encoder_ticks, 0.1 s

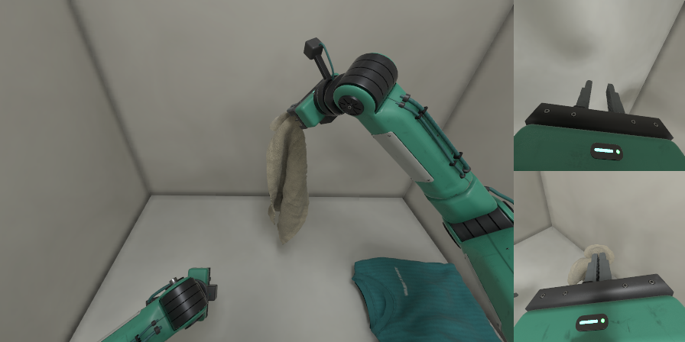R joints 71 30 -43 115 45 -87 8, 653 -91 1453, 78 36 -51, 59 -68 43, 3. L joints 9 32 -47 130 2 -93 145, 437 145 1011, 53 1 -85, 85 0 53, 28. Torso joints 861. Base. Head 0 38. Camera 142 0 1664, 79 0 -62, 0 -100 0
2855,2386,1564,3362,2563,1062,2139,3,2156,2407,1509,3533,2076,992,3698,28,861,0,0,2048,2047,2478

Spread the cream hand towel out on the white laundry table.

2855,2387,1564,3362,2563,1063,2139,3,2156,2407,1508,3533,2076,992,3698,28,861,0,0,2048,2047,2479
